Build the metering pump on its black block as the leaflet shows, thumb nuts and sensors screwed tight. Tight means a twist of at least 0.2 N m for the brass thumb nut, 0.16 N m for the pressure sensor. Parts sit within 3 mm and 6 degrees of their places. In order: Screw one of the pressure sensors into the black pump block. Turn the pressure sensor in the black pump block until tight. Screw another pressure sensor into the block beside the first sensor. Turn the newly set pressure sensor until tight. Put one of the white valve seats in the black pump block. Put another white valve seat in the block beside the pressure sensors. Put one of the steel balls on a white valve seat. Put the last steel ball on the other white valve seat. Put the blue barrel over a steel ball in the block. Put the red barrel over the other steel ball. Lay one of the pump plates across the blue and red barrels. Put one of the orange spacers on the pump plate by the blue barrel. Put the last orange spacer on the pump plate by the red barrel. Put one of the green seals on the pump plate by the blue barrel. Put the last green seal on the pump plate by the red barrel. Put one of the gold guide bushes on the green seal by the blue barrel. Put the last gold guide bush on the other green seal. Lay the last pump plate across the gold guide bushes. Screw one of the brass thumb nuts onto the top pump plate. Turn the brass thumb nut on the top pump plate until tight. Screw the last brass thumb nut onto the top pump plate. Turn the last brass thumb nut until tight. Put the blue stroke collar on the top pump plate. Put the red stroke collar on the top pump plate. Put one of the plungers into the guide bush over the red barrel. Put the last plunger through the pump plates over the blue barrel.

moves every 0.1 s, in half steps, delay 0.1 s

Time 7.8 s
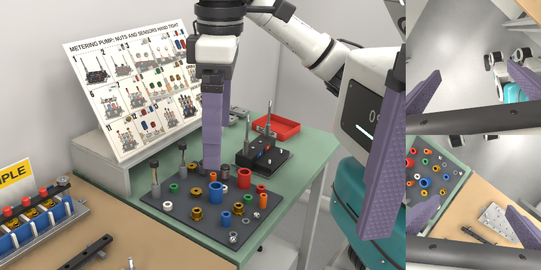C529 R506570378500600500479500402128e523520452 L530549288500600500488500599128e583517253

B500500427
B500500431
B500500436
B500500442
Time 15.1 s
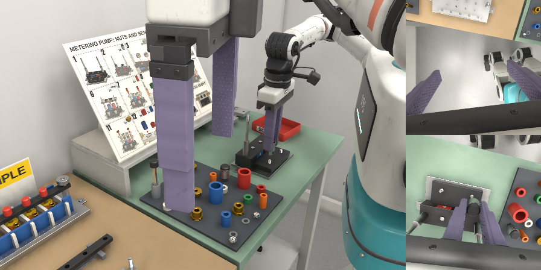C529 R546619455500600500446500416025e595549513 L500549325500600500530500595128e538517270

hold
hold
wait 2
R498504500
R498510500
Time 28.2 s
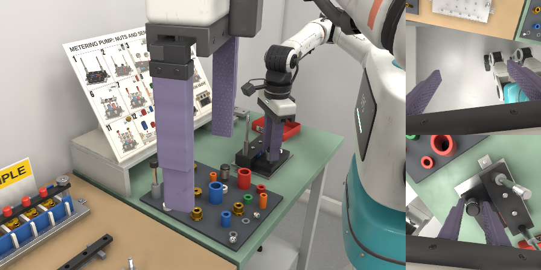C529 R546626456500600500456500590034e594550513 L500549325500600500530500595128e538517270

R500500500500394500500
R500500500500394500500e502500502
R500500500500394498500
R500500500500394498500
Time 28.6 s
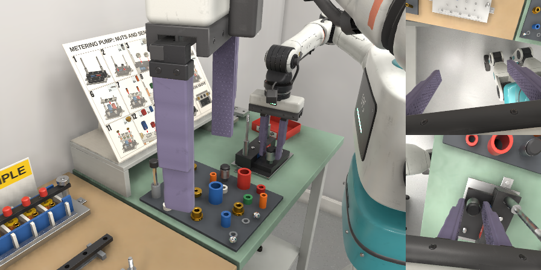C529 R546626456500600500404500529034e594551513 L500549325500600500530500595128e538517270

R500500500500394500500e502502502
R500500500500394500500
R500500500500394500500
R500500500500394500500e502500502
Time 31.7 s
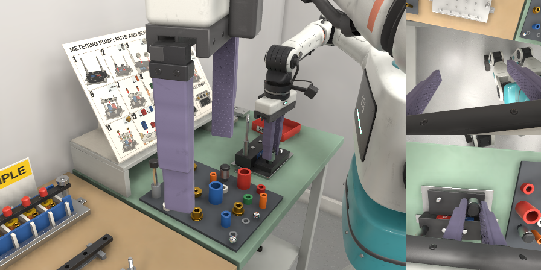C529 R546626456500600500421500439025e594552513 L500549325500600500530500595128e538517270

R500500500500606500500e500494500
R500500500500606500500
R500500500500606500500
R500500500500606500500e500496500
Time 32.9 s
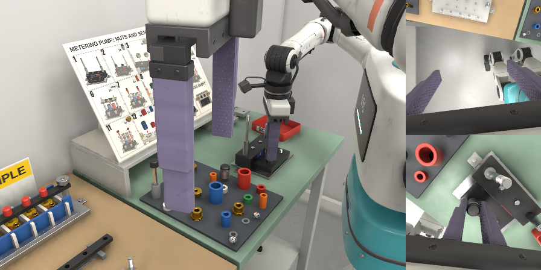C529 R546626455500600500523500597025e594550513 L500549325500600500530500595128e538517270

R500500500500606500500e500496500
R500500500500606500500
R500500500500606500500
R500500500500606500500e502496500
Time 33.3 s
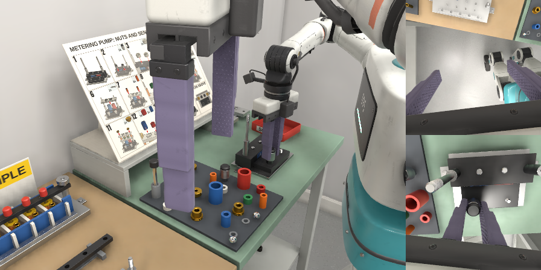C529 R546626455500600500587500550025e594550513 L500549325500600500530500595128e538517270

R500500500500606500500
R500500500500606500500
R500500500500598500514e500496500
R500500500500560500510
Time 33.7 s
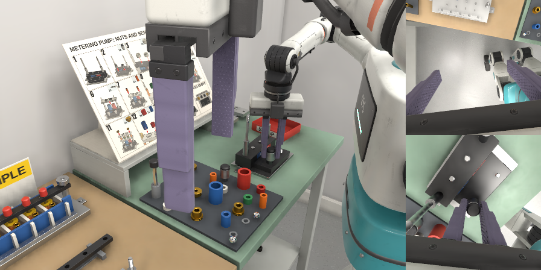C529 R546626455500600500596500473025e594549512 L500549325500600500530500595128e538517270

R500500500500520500500
hold
hold
hold
R500500500500492500500
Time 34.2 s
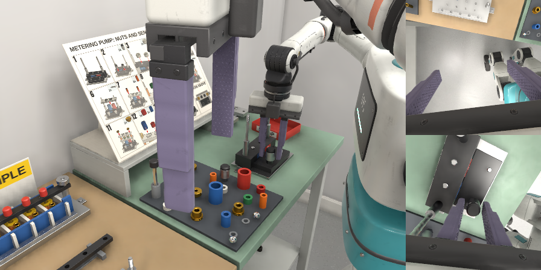C529 R546626455500600500594500465035e594549512 L500549325500600500530500595128e538517270

R500500500500454500500
R500500500500414500500
R500500500500398500500e500498500
R500500502500396500500
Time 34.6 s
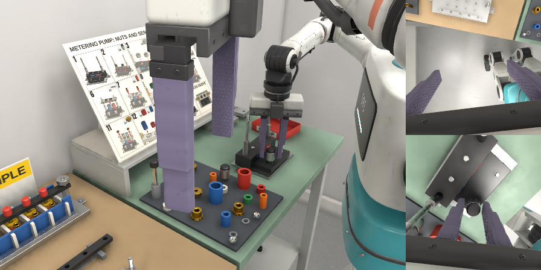C529 R546626455500600500600500499035e594549512 L500549325500600500530500595128e538517270

R498500500500394500500
R500500500500394500500
R500500500500394502500e502500500
R500500500500394500500
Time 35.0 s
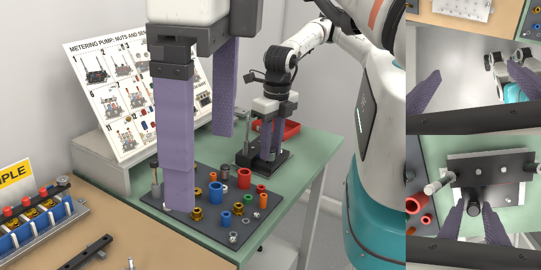C529 R546626456500600500562500578035e594550512 L500549325500600500530500595128e538517270

R500500500500394500500
R500500500498394500500e502502500
R500500500500394500500
R500500500500394500500
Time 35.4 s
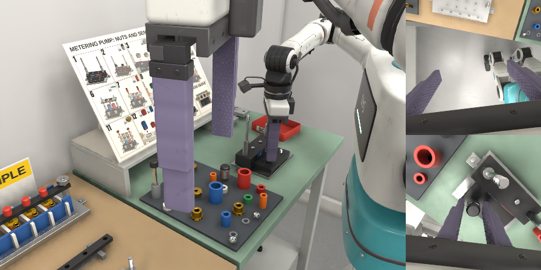C529 R546626456500600500485500599035e594550513 L500549325500600500530500595128e538517270

R500500500500394500500
R500500500500394500500e502498502
R502500500500394500500
R500500500500394500500
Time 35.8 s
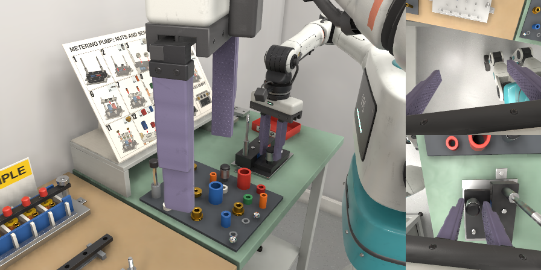C529 R546626456500600500417500556035e594551513 L500549325500600500530500595128e538517270

R500500500500394500500
R500500500500394498500e500500502
R500500500500394500500
R498500500500394500500
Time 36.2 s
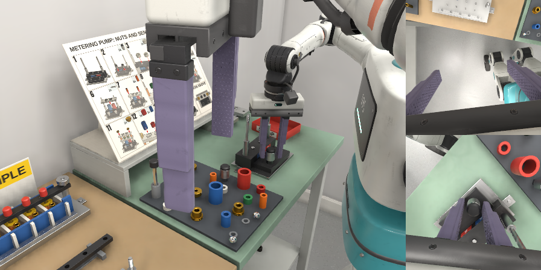C529 R546626456500600500402500478035e594552513 L500549325500600500530500595128e538517270

R500500500500394500500e500500500
R500500500500394500500
R500500500500394500500
R500500500500396500500e500500500
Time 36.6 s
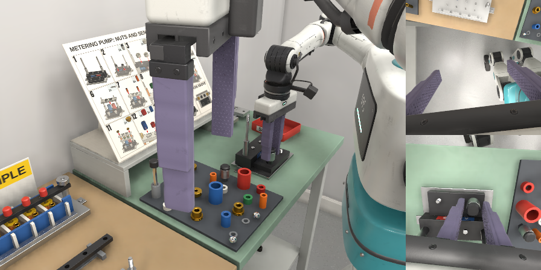C529 R546626455500600500449500414035e594552513 L500549325500600500530500595128e538517270

R500500502500396500500
R500500500500394500500
R500502500500394500500e498498498
R500500500500400500500
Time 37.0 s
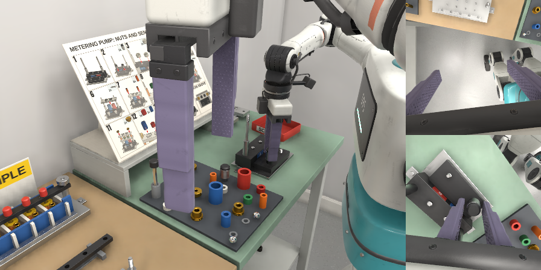C529 R546626456500600499528499404035e594552513 L500549325500600500530500595128e538517270

R500498500502438500500
hold
R500500500500498500500
R500502500500500500465
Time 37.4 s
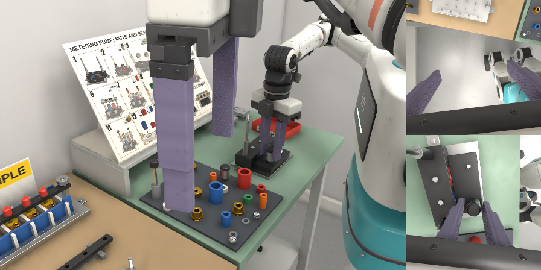C529 R546626456500600500561500421035e594552513 L500549325500600500530500595128e538517270

hold
R500500500
hold
hold
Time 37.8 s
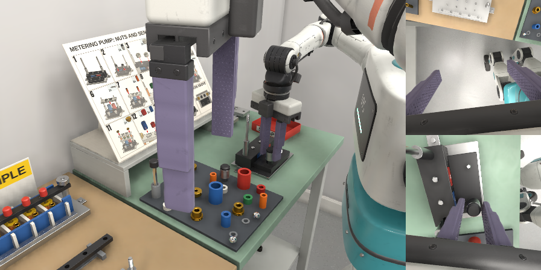C529 R546626455501600500561500421025e594552513 L500549325500600500530500595128e538517270

hold
hold
hold
R500500500500546502500
R500500500500592502500
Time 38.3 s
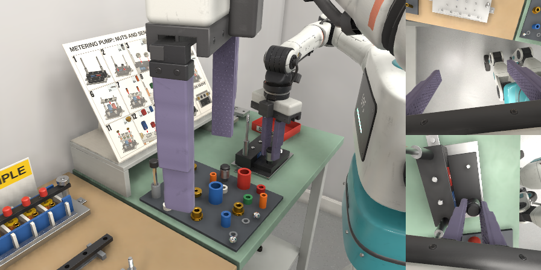C529 R546626455500600500549500413025e594553513 L500549325500600500530500595128e538517270

R500500500500606500500e502498502
R500500500500606500500
R500500500500606500500e502494500
R500500500500608500500
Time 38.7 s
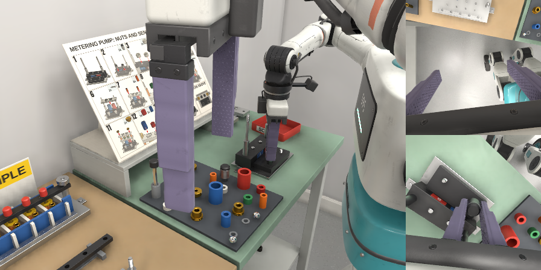C529 R546626455500600500470500405024e594552513 L500549325500600500530500595128e538517270

R500500500500608500500
R500500500500606500500
R500500500500606500500e500492498
R500500500500606500500
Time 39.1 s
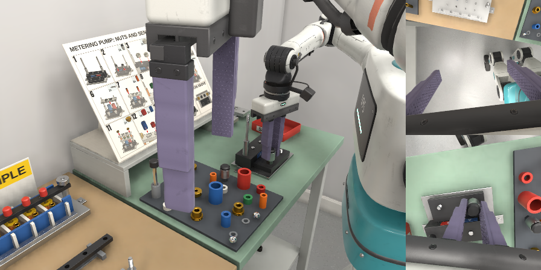C529 R546626455500600500409500457024e594551513 L500549325500600500530500595128e538517270

R500500500502606500500
R500500500500608500500
R500498500500608500500e500494498
R500498500502606500500
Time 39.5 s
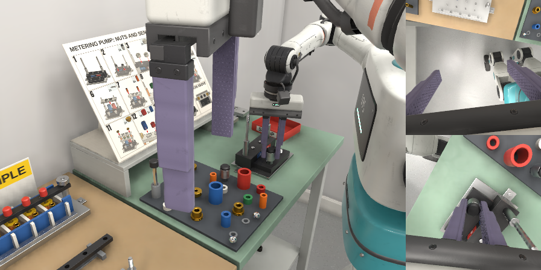C529 R546626455500600500404500528024e594552513 L500549325500600500530500595128e538517270

R500498500500608500500
R500498500500608500500
R500500500500610500500e497492496
R500500500500610500500
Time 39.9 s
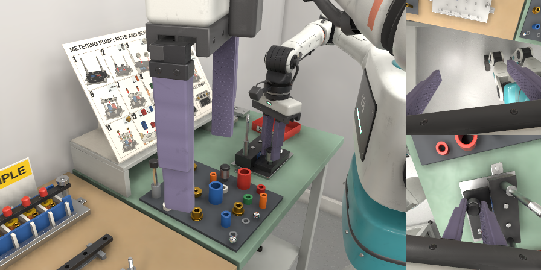C529 R546626455500600500463500593026e594550513 L500549325500600500530500595128e538517270

R500500500500610500500
R500500500500602500500
R500500500500564500500
hold
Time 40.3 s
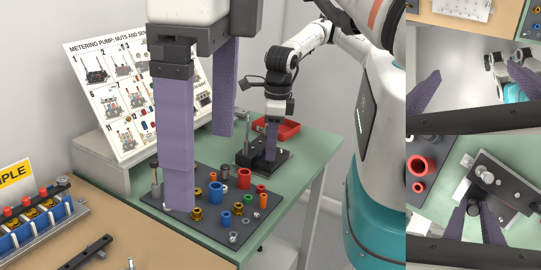C529 R546626456500600500530500595025e594551513 L500549325500600500530500595128e538517270

hold
R500500500500502500500
hold
R500500500500502500514
R500500500500502500512
hold
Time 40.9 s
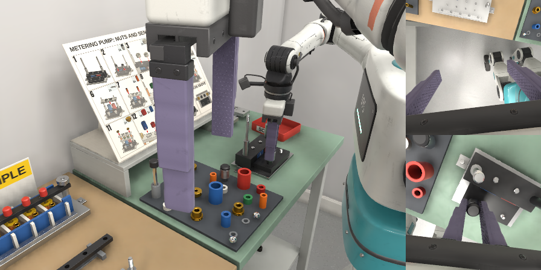C529 R546626456500600500531500595026e594551513 L500549325500600500530500595128e538517270

hold
hold
hold
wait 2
R500486500
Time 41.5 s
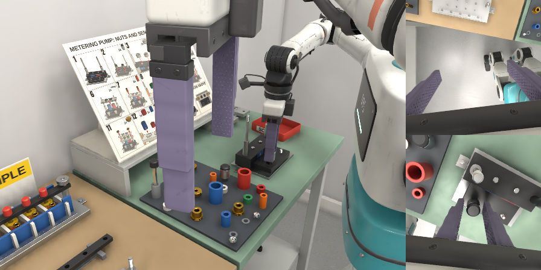C529 R546626456500600500532500595037e594551513 L500549325500600500530500595128e538517270

R500470500
R497456493500496500500e497474494
R491450483500492498500
R479464463500484498500
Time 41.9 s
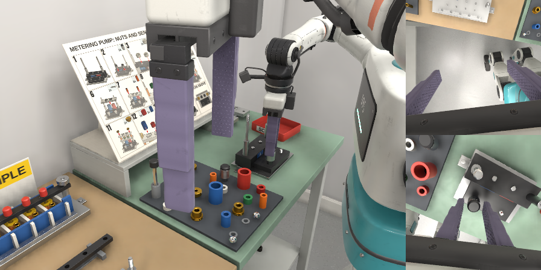C529 R545619454500600500530500595037e593546512 L500549325500600500530500595128e538517270

R465482446500474500500
R455494443500468500500
R448498453500468500500
R443502466500468500500
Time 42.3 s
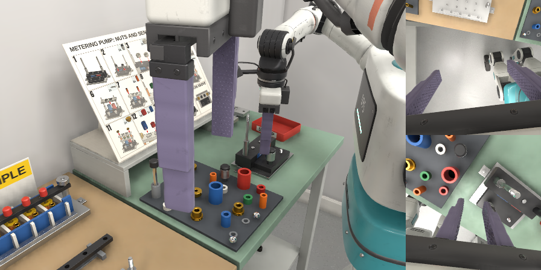C529 R537615444500600500510500599037e576542505 L500549325500600500530500595128e538517270

R438506475498470500500
R438510485498472502500
R440512495498472502500e467504478
R445514502500476502500
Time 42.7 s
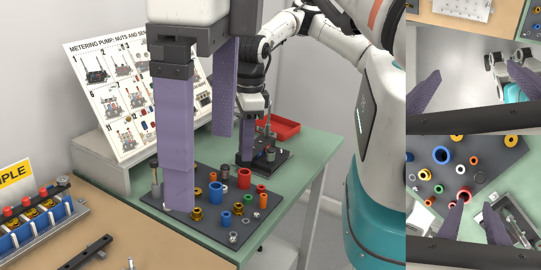C529 R523617439501600500487500599037e566542499 L500549325500600500530500595128e538517270

R454516507500482502500
R471518506498490500500
R484518503498494500500
R492510501500498502500
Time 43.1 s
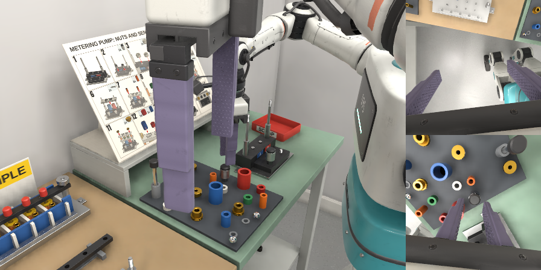C529 R515620440501600500476501597037e563544497 L500549325500600500530500595128e538517270

R498504500
hold
hold
R502512500
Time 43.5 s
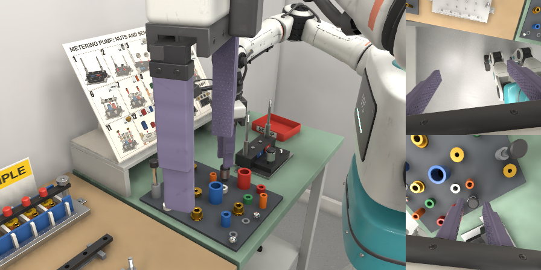C529 R514621440500600500475500597037e563545497 L500549325500600500530500595128e538517270

R502524500
R500528502
R500526500
R500524500
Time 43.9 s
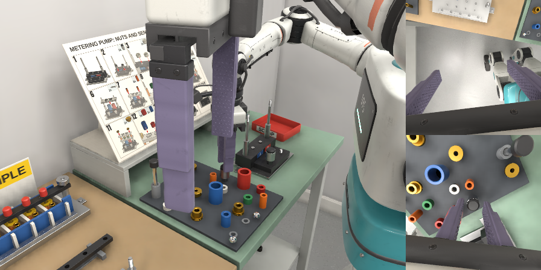C529 R514626441500600500475500597037e562548497 L500549325500600500530500595128e538517270

R500520500
R500514500
R500508500
R500504500
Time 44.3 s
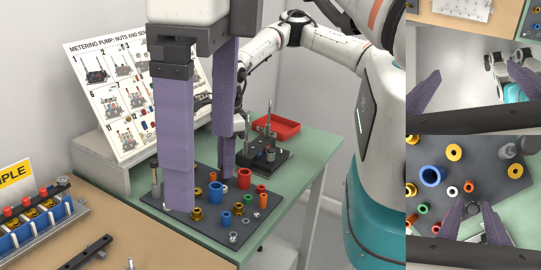C529 R514630441500600500475500597037e562549497 L500549325500600500530500595128e538517270

hold
hold
R500500500500500500463
hold
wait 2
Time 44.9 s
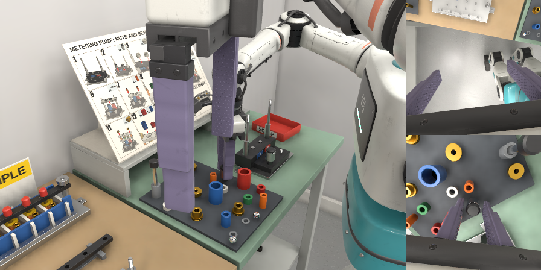C529 R514630441500600500475500597037e562549497 L500549325500600500530500595128e538517270

hold
hold
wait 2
R500482500
R502464500500498500500
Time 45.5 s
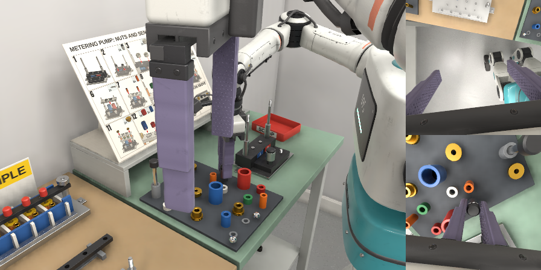C529 R514630441500600500475500597025e562549497 L500549325500600500530500595128e538517270

R508450500500492500500
R515442501500486500500
R523448504500476500500e520472506
R532460506500468500500
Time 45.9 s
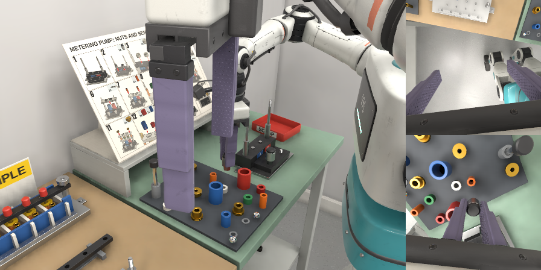C529 R517619441500600500467500594025e566544499 L500549325500600500530500595128e538517270

R534472506500466500500
R532478506502464498500
R530484509502464498500
R530486511500466498500
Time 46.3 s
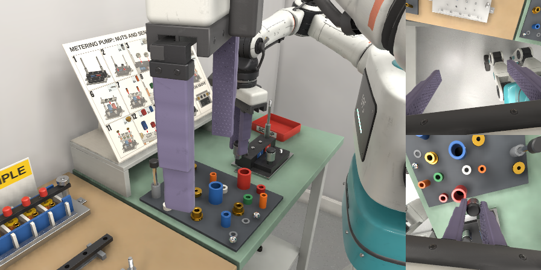C529 R524613442500600500443500582025e571542502 L500549325500600500530500595128e538517270

R530488511500466500500
R530490511500464500500
R529494511500464500500
R529496513500466498500
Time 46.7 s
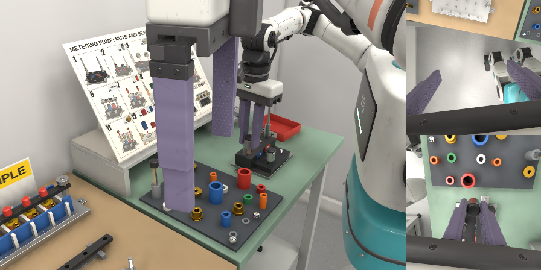C529 R531610444499600500422499563025e576543505 L500549325500600500530500595128e538517270

R527496515500466498500
R527496515500466500500
R527496515500466500500e529502513
R525498516500464498500e527502511
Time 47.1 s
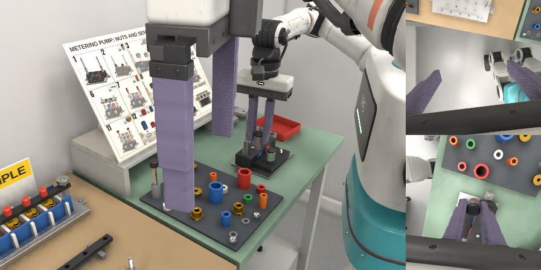C529 R537609447499600500408499540025e583545508 L500549325500600500530500595128e538517270

R526500518500464498500
R524500520502466500500
R522500520502466500500
R522502520500466500500
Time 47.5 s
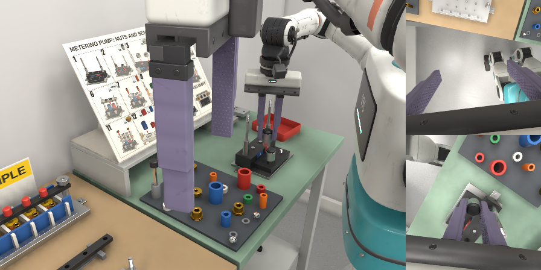C529 R543609451500600500401500514025e589547511 L500549325500600500530500595128e538517270

R523504522500466500500
R523504522500464498500
R521504523500464498500
R519506525500466500500
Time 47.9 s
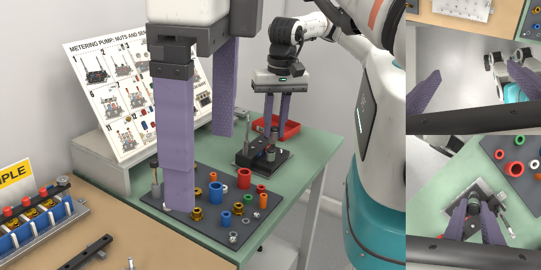C529 R548610456500600500401500486025e597550513 L500549325500600500530500595128e538517270

R519508525502466500500
R519508527502466500500
R517510527500466500500
R517512527500466500500
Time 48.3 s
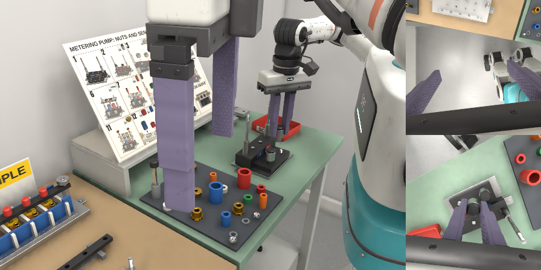C529 R552612462500600500408500461025e606554515 L500549325500600500530500595128e538517270

R515514528500466500500
R513516526500468500500
R512518522502474500500
R510520519502480500500
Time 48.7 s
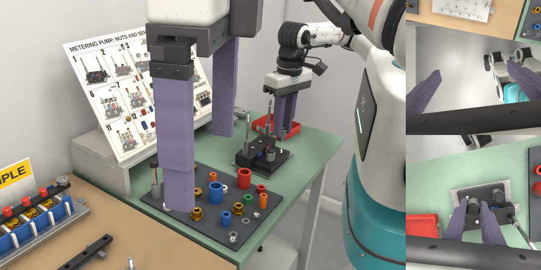C529 R555615468500600500421500439025e614557515 L500549325500600500530500595128e538517270

R506520511500486500500
R503518507500492500500
R501510504
hold
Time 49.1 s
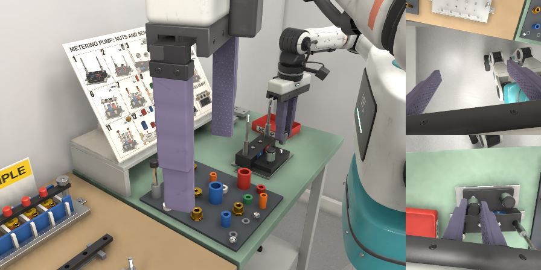C529 R557620470500600500427500432025e617559515 L500549325500600500530500595128e538517270

R500500500
hold
hold
R500504498
R500510498
